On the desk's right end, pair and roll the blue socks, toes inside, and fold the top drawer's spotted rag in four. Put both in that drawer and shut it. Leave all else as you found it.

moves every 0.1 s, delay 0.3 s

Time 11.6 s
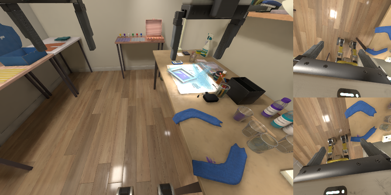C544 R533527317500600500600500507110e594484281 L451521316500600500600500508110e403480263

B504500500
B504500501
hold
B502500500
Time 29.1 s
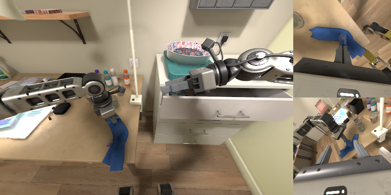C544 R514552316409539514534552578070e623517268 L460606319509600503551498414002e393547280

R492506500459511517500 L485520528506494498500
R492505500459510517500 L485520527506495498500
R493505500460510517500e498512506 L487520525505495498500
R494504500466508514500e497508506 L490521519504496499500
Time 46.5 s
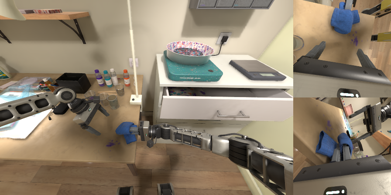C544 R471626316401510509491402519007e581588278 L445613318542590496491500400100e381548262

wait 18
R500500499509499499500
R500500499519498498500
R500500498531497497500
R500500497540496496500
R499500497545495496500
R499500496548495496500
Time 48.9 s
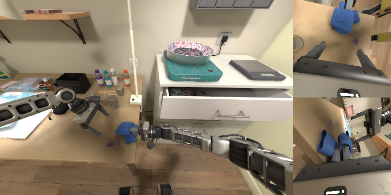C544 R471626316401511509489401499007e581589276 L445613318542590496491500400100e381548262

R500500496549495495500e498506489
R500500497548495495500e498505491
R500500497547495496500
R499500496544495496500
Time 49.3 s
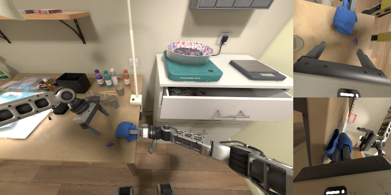C544 R471626314401510509486425435007e581593271 L445613318542590496491500400100e381548262

R499500497534496496500
R500500499523498498500
R500500500512499499500
hold
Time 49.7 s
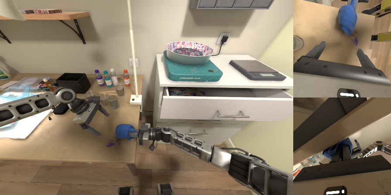C544 R471626312401511508490488401007e579596266 L445613318542590496491500400100e381548263

R500500500501500500500
hold
hold
hold
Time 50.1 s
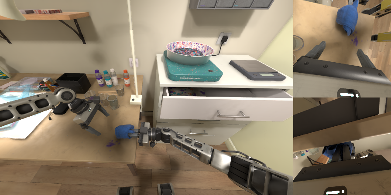C544 R471626312401511509491499400007e579596265 L445613318542590496491500400100e381548262

hold
hold
hold
hold
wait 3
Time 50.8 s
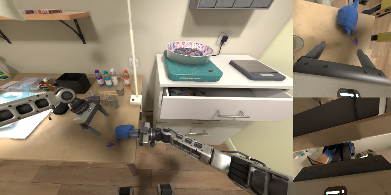C544 R471626312401511509491499400007e579596265 L445613318542590496491500400100e381548262

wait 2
L507502499501500504500
L515504497501500510505
L524507494501500516500
L530510492502500521503
L533513492503500522500
L531517493502500520500
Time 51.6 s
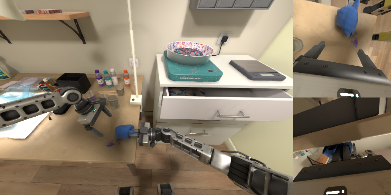C544 R471626312401511509491499400007e579596265 L451615317529596497491500400105e385549268

L523522495501500513500e531510526
L515526497501500505481
L509524498
L506519499500500500463
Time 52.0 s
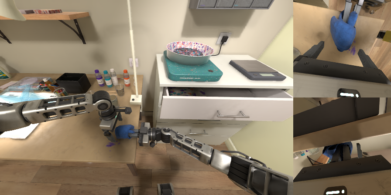C544 R471626312401510509491499400007e579596265 L464623314501600500491500400108e399553283

L504512499
L501505499500500500460
L500502498500500500490
R500500500500500500515 L500502498500500500490
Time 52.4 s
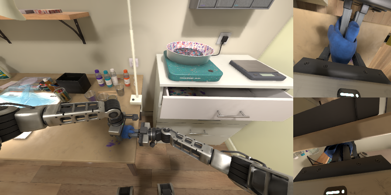C544 R471626312401511509491499400007e579596265 L467632313500600500491500400040e403558284

R501499499 L500502499500500500490
R501498499 L500501500500500500490
R500498500 L500500500500500500490
R501499500
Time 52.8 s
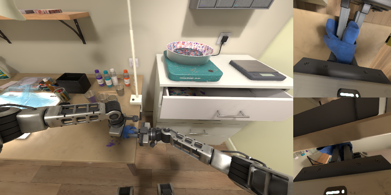C544 R471626312401511509491499400022e579596265 L467632313500600500491500400021e403558284

R507499499 L499500500
R513498499 L498500500
R518498498 L497500500
R522498498 L497500500
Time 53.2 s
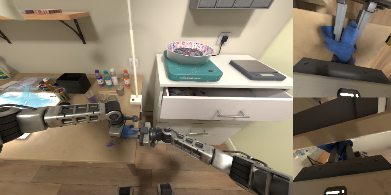C544 R473625312401511509491499400022e581596265 L467632313500600500491500400012e403558284

R529497498 L496500501
R534496497500500500504 L494500501502500500500
R530494497 L494500500511500499500
R522493497500499500504 L497500499520500498500
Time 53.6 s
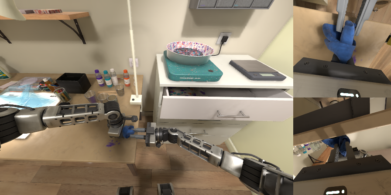C544 R483624311401511509491499400022e588593262 L465632313500600500491500400012e402558284

R516492499 L498498499527500497500
R512492499500500501504 L499497499530500497500
R510492499 L501497499529500497500
R509492499500500500500 L501496499527500497500
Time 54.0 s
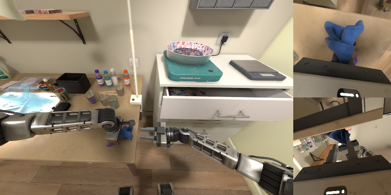C544 R494621310401511509491499400034e597590259 L463632312503594533491533406012e396559277

R507494500 L500496499521500498500
R505496500 L500496499515500499516e498507491
L500495500508500499500
R501500500500500500503 L500495497502500500520
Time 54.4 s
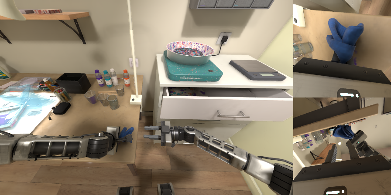C544 R498618310401511509491499400034e600587258 L464630311506577563493563423014e392566268

L499494497
R500499499 L499495493498500500507
R503493497 L499487492495500500500
R506486496 L499480488490500501506
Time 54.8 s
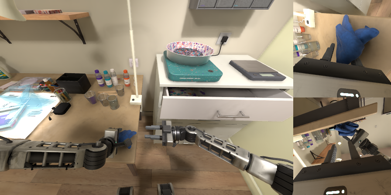C544 R498618310401511509491499400037e601587257 L464627311506574567494567426053e392566267

R509480495 L497472483485499502500
R510476493 L495464482481497501510
R509477493e517484499 L491457487479493500500
R507480494 L487451494479489499510
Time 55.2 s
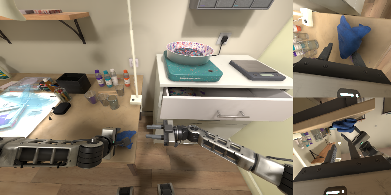C544 R501611308401511509491499400037e605584256 L463617304505585552494552415069e389561269

R505482496 L484447500479485499500e496464510
R504484496 L484445503480483498507e496466507
R503486497 L485448504481484498500e498472505
R503488497 L487454503484486498504e498477503
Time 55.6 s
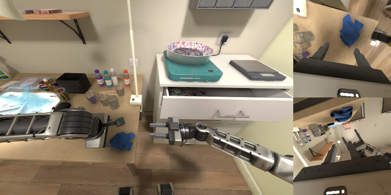C544 R504602305401511509491499400037e611577256 L457595302500597524512524404086e387547273

R502491498 L491466502488489499500
R501494498 L494478502492492499500
L497489501
R500499500 L499497500499499500500
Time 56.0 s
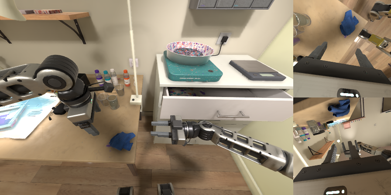C544 R505598304401511509491499400037e614574255 L452578303500600502531502405090e386537274

L500500500
hold
L500502501500500500491
L501508501500501499500
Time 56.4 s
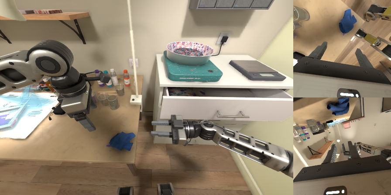C544 R505597304401511509491499400037e614574255 L451576303501600500532500405090e386536274

R499502500 L501517501501502499480
R497508498501501500500 L501529502501504498500
R494516496502503499500 L503540504501505496472
R489528495503505498500 L503549504501505495500
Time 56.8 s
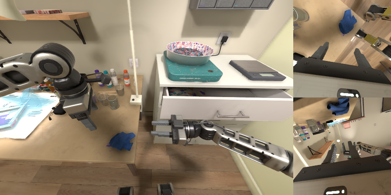C544 R505598304401511509491499400037e614574255 L452582303502600501530500405061e386537274

R485538493504507498503 L503555504501506495476
R483542491505508498500 L503557504502507495500
R482543491505508497500 L504554504502506495491
R480540494504506497500 L503547503501504496500e503515497
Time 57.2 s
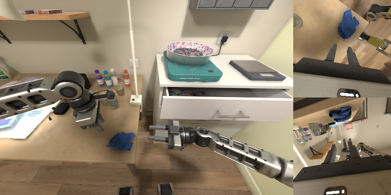C544 R500611301402512518483505402040e609581251 L453604305509600501522499402009e385547270

R479533497503505498500 L503540502501503498500
R479523501 L502531501
R480514503 L502525500
R483507504 L502520501500500499500
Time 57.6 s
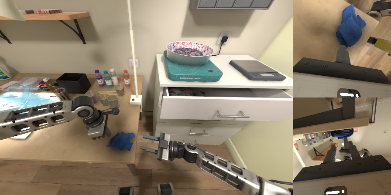C544 R492626299405514527475511404040e597593242 L454622306513599502516500401000e386554268

R485503503 L501516500
R487501502 L500509499
R488500503 L500503500
R488500503
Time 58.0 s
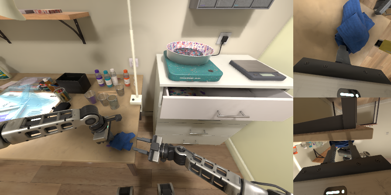C544 R484630300405514527474511404040e590597244 L455632306514599502515500401000e388558268

R488500503
R488500502
R488500502
R489499502
